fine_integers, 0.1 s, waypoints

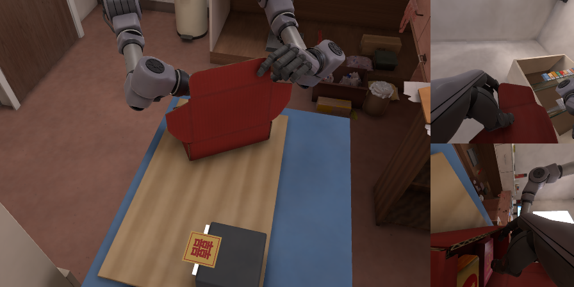R 415 21 887, 48 57 -67, -69 72 12, 24, tips 15 19 125, 23 73 125, 5 43 74, -11 40 66, -27 38 60. L 490 85 1031, 37 -88 -31, -29 21 -93, 18, tips 18 -23 125, 22 -69 125, 5 -43 74, -11 -40 66, -27 -38 59. Base. Camera 1060 -167 1515, -64 16 -75, 24 97 0
41460,2113,88739,-8204,22149,5202,2433,1502,1889,12465,2284,7309,12511,500,4335,7411,-1133,4035,6595,-2709,3783,5962,48975,8510,103064,-7082,23427,-17665,1846,1828,-2266,12477,2242,-6880,12548,500,-4343,7418,-1130,-4001,6586,-2703,-3752,5938,0,0,0

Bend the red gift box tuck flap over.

41350,2103,88683,-8161,22165,5179,2566,1511,1854,12467,2355,7655,12523,500,4298,7420,-1151,4026,6550,-2710,3783,5994,48800,8401,103044,-6244,22985,-17151,1665,1484,-2511,12435,2212,-6765,12545,500,-4364,7356,-1123,-3996,6548,-2704,-3751,5947,30,46,2
